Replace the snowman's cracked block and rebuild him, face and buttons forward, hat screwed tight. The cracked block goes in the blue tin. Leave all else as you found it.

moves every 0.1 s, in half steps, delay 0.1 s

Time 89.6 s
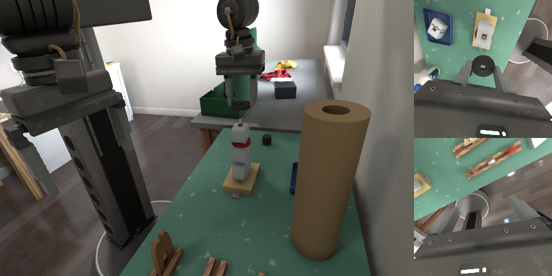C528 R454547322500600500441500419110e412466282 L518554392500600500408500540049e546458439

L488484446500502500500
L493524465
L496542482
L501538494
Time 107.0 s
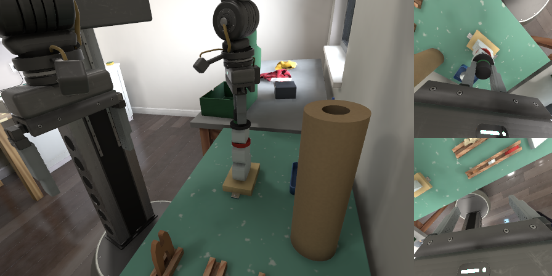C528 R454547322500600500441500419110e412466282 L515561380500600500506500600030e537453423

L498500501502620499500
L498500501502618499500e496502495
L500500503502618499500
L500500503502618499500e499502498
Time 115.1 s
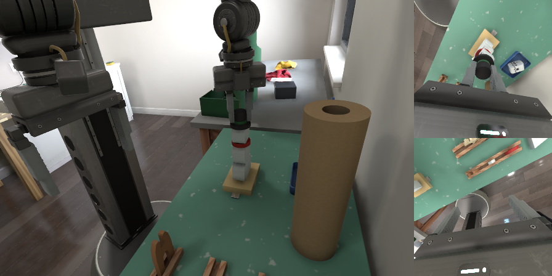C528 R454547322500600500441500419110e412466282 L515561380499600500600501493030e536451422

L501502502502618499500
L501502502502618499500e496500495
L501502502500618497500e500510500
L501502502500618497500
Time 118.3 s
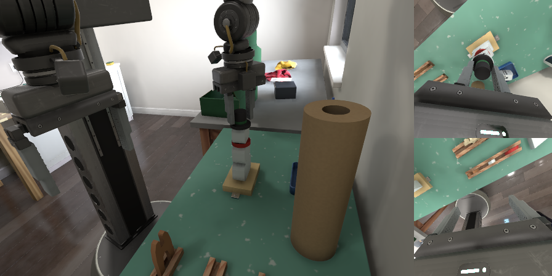C528 R454547322500600500441500419110e412466282 L515561381500600500593500537041e540464428

hold
L500500500
hold
L500500500499508498500
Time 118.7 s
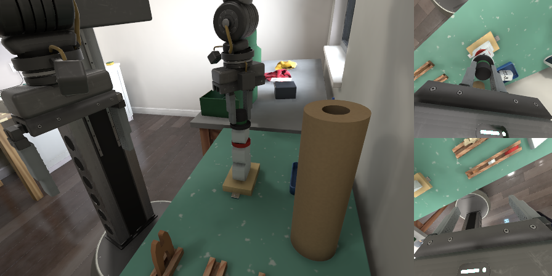C528 R454547322500600500441500419110e412466282 L515561381500600500593500537030e540464428

L500500500500546500500
L500500500500588500500
L500500500500610500500e493472485
L500500500500616500500
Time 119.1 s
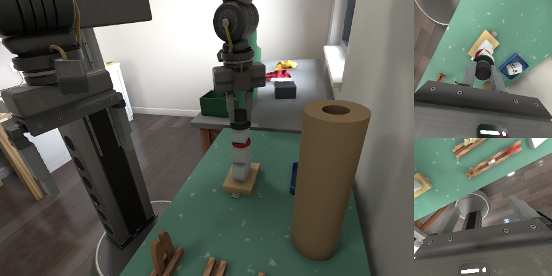C528 R454547322500600500441500419110e412466282 L515561381500600500600500498030e540462427

L500500500500618500500
L500500500500618500500
L500500500500618500500
L500500500500622500500
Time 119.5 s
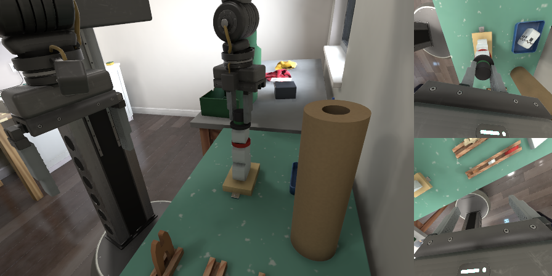C528 R454547322500600500441500419110e412466282 L515561381500600500570500428030e538457425

L500500500500624500500e484466479
L498500501502628499500
L497500500502628499500
L496500501501620502500
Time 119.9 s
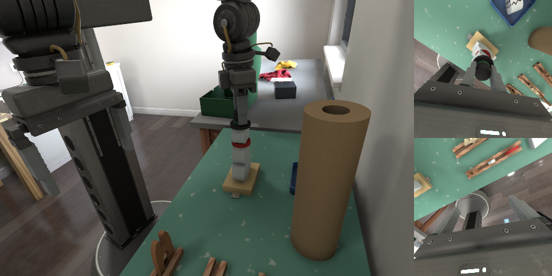C528 R454547322500600500441500419110e412466282 L515561380500600500499500400030e536451422

L497500502501584502500
L501500502503540500500
L503500500502516499500
hold
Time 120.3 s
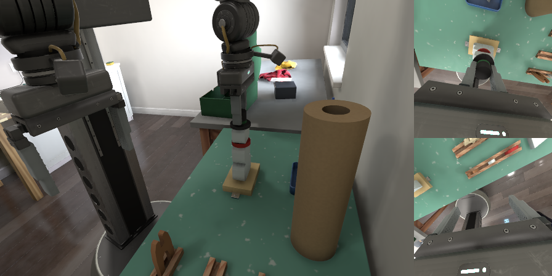C528 R453547322500600500441500419110e412466282 L515561381500600500458500409030e534448420

hold
L503500500502512499517
hold
hold
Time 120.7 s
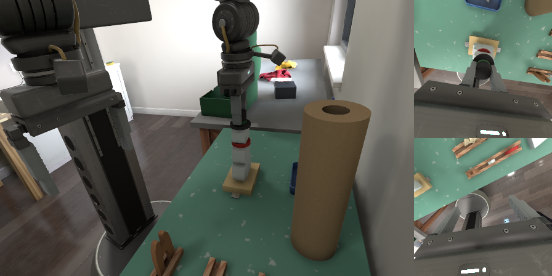C528 R453547322500600500441500419110e412466282 L515561381500600500456500410036e534448420

L500500500500506500500
L498498501500502500540
L498490501500496500540
L500478500500488500540
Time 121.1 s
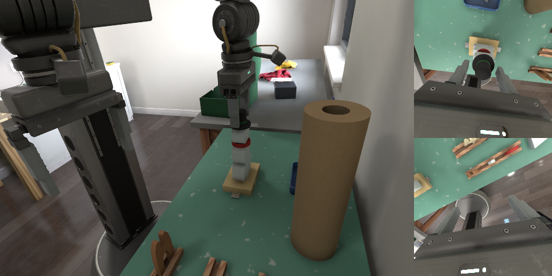C528 R454547322500600500441500419110e412466282 L515561381500600500454500411069e534448420

L502456499500476500534
L500434500500464500500
L496420505500454500500
L494416512500450500500
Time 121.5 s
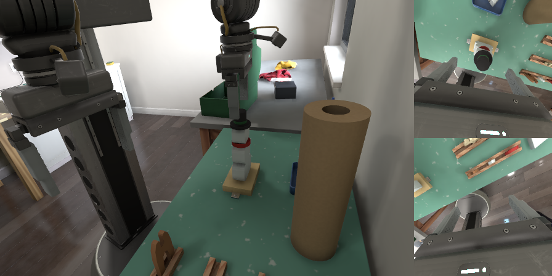C528 R454547322500600500441500419110e412466282 L515551381500600500472500404110e535442422

L482430532500454500500
L469450552500462500500
L462472565500470500500
L462486568500478500500
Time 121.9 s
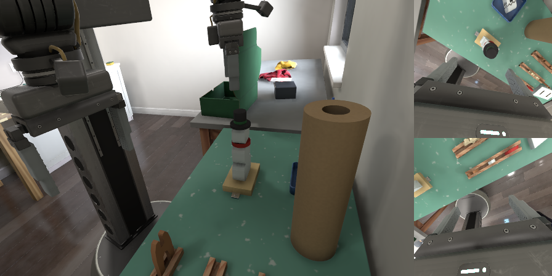C528 R454547322500600500441500419110e412466282 L510538388500600500502500400110e537432429

L471492553501484502500e506488518
L481496535501490502500
L492498516
hold
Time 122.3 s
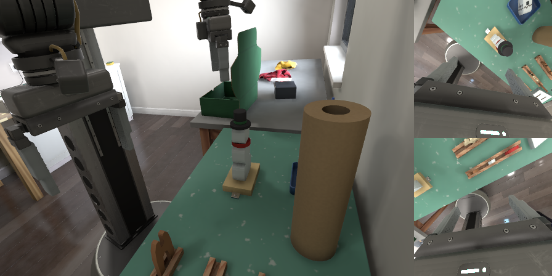C528 R454547322500600500441500419110e412466282 L505536397500600500512500401110e539430433

hold
hold
hold
hold
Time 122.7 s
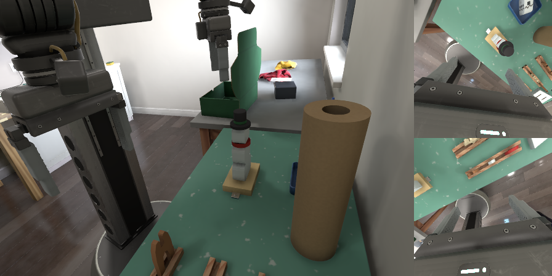C528 R454547322500600500441500419110e412466282 L505536398500600500513500401110e539430433

hold
hold
hold
hold
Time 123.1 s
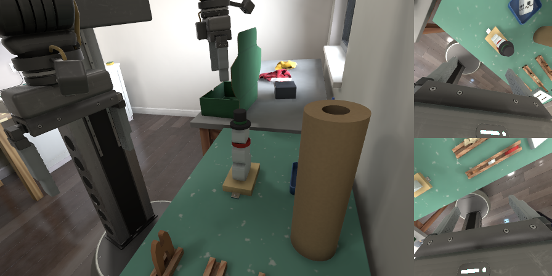C528 R454547322500600500441500419110e412466282 L505536398500600500513500401110e539430433

hold
hold
hold
hold
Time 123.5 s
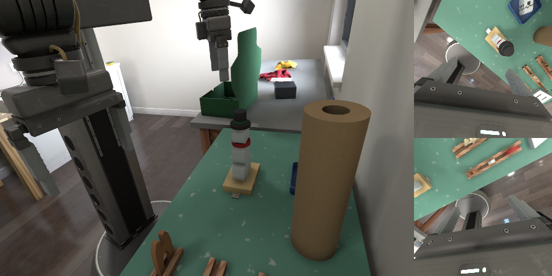C528 R454547322500600500441500419110e412466282 L505536398500600500513500401110e539430433

done
